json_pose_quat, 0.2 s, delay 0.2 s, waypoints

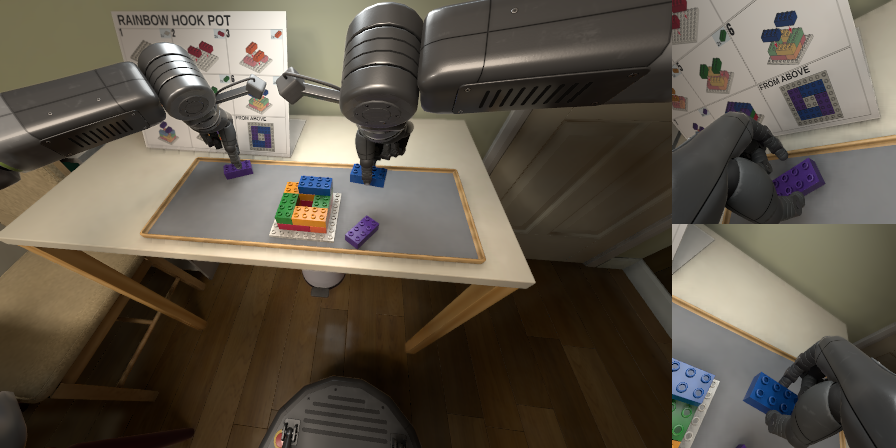R 535 -9 921, 0 -1 -100, 98 -19 0, 14, tips 15 26 124, 15 67 126, 6 44 67, -9 40 59, -21 40 54. L 621 297 873, 0 0 -100, -90 -43 0, 24, tips 15 -20 124, 15 -74 126, 7 -44 74, -10 -41 66, -22 -39 59. Base. Head 6 39. Camera 198 10 1199, 60 8 -80, 11 -99 -3
{"right": {"position": [0.535, -0.009, 0.921], "rotation": [0.003, 0.773, 0.635, -0.001], "gripper": 0.014, "thumb": [0.015, 0.026, 0.124], "index": [0.015, 0.067, 0.126], "middle": [0.006, 0.044, 0.067], "ring": [-0.009, 0.040, 0.059], "little": [-0.021, 0.040, 0.054]}, "left": {"position": [0.621, 0.297, 0.873], "rotation": [0.001, 0.845, -0.535, 0.001], "gripper": 0.024, "thumb": [0.015, -0.020, 0.124], "index": [0.015, -0.074, 0.126], "middle": [0.007, -0.044, 0.074], "ring": [-0.010, -0.041, 0.066], "little": [-0.022, -0.039, 0.059]}, "base": [0.000, 0.000, 0.000], "head": [0.109, 0.679]}

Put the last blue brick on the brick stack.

{"right": {"position": [0.506, 0.048, 0.926], "rotation": [0.003, 0.744, 0.668, -0.001], "gripper": 0.000, "thumb": [0.016, 0.042, 0.120], "index": [0.017, 0.051, 0.121], "middle": [0.006, 0.044, 0.064], "ring": [-0.009, 0.041, 0.057], "little": [-0.021, 0.041, 0.052]}, "left": {"rotation": [0.002, 0.844, -0.537, -0.002], "ring": [-0.010, -0.041, 0.067], "little": [-0.021, -0.039, 0.059]}, "base": [-0.001, 0.000, 0.000], "head": [0.109, 0.677]}
